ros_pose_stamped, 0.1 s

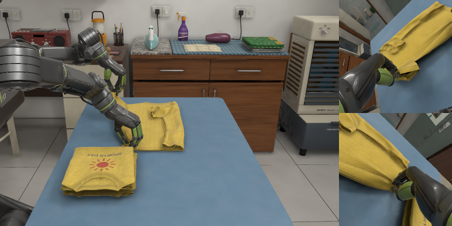R 499 -127 14, -1 1 -100, 100 0 -1, 1, tips 16 42 122, 20 57 124, 4 58 124, -12 56 121, -28 58 109. L 430 168 88, -10 1 -100, -99 1 10, 0, tips 16 -46 122, 18 -59 126, 4 -53 124, -12 -50 122, -28 -51 109. Base. Camera 565 -1121 517, 6 93 -37, 100 -6 2
right_pose: {position: {x: 0.4992, y: -0.1272, z: 0.0140}, orientation: {x: -0.708, y: -0.706, z: 0.001, w: 0.005}}
right_gripper: {position: 0.0010}
right_thumb: {thumb_x: 0.0160, thumb_y: 0.0416, thumb_z: 0.1218}
right_index: {index_x: 0.0201, index_y: 0.0572, index_z: 0.1235}
right_middle: {middle_x: 0.0038, middle_y: 0.0579, middle_z: 0.1236}
right_ring: {ring_x: -0.0123, ring_y: 0.0558, ring_z: 0.1213}
right_little: {little_x: -0.0280, little_y: 0.0580, little_z: 0.1089}
left_pose: {position: {x: 0.4298, y: 0.1683, z: 0.0881}, orientation: {x: 0.701, y: -0.711, z: -0.038, w: 0.033}}
left_gripper: {position: 0.0000}
left_thumb: {thumb_x: 0.0162, thumb_y: -0.0458, thumb_z: 0.1215}
left_index: {index_x: 0.0181, index_y: -0.0588, index_z: 0.1262}
left_middle: {middle_x: 0.0037, middle_y: -0.0528, middle_z: 0.1243}
left_ring: {ring_x: -0.0123, ring_y: -0.0497, ring_z: 0.1217}
left_little: {little_x: -0.0276, little_y: -0.0514, little_z: 0.1094}
base: {forward: 0.0000, left: 0.0000, turn_left: 0.000}

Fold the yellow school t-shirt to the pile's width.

right_pose: {position: {x: 0.4990, y: -0.1278, z: 0.0095}, orientation: {x: -0.709, y: -0.706, z: 0.004, w: 0.006}}
right_gripper: {position: 0.0000}
right_thumb: {thumb_x: 0.0184, thumb_y: 0.0667, thumb_z: 0.1102}
right_index: {index_x: 0.0198, index_y: 0.0422, index_z: 0.1191}
right_middle: {middle_x: 0.0043, middle_y: 0.0502, middle_z: 0.1215}
right_ring: {ring_x: -0.0123, ring_y: 0.0538, ring_z: 0.1213}
right_little: {little_x: -0.0275, little_y: 0.0553, little_z: 0.1089}
left_pose: {position: {x: 0.4301, y: 0.1682, z: 0.0880}, orientation: {x: 0.701, y: -0.711, z: -0.038, w: 0.033}}
left_thumb: {thumb_x: 0.0191, thumb_y: -0.0688, thumb_z: 0.1093}
left_index: {index_x: 0.0195, index_y: -0.0385, index_z: 0.1176}
left_middle: {middle_x: 0.0043, middle_y: -0.0471, middle_z: 0.1216}
left_little: {little_x: -0.0276, little_y: -0.0513, little_z: 0.1094}
base: {forward: 0.0002, left: 0.0000, turn_left: 0.000}
